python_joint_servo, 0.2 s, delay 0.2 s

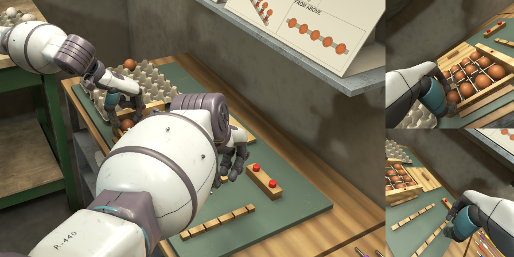R joints 124 75 -99 111 75 -51 24, 718 -383 174, 0 0 -100, 96 29 0, 19, tips 21 38 153, 30 78 155, 6 77 155. L joints 90 38 -71 118 36 -86 67, 697 39 85, 0 0 -100, -100 9 0, 21, tips 21 -29 153, 22 -86 155, 9 -55 79. Torso joints 418. Base. Camera 258 -919 801, 47 66 -58, 83 -56 2
right.servo_j([2.172, 1.308, -1.735, 1.935, 1.315, -0.894, 0.424])
right.gripper.move(0.019)
right.move_thumb(0.021, 0.038, 0.153)
right.move_index(0.030, 0.078, 0.155)
right.move_middle(0.006, 0.077, 0.155)
left.servo_j([1.578, 0.669, -1.245, 2.054, 0.630, -1.493, 1.169])
left.gripper.move(0.021)
left.move_thumb(0.021, -0.029, 0.153)
left.move_index(0.022, -0.086, 0.155)
left.move_middle(0.009, -0.055, 0.079)
torso.move(0.418)
base.move(0.000, 0.000, 0.000)

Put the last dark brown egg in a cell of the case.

left.servo_j([1.595, 0.670, -1.248, 2.059, 0.645, -1.499, 1.173])
left.gripper.move(0.024)
left.move_thumb(0.022, -0.026, 0.153)
left.move_index(0.023, -0.090, 0.155)
left.move_middle(0.009, -0.054, 0.092)
